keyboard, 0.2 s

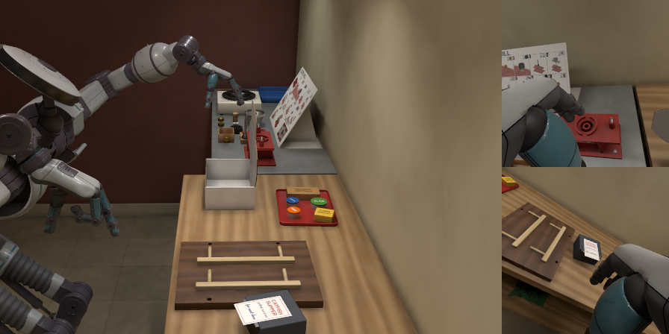R -351 606 1045, 0 100 1, 100 0 -5, 85, tips 21 -14 152, 22 129 153, 9 55 93. L -87 620 2064, 17 94 -30, -88 1 -47, 119, tips 22 14 152, 30 -130 154, 6 -130 154. Base. Camera 866, 1 40 92, 100 -3 0

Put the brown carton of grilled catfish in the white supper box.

R> d3 s1 i1
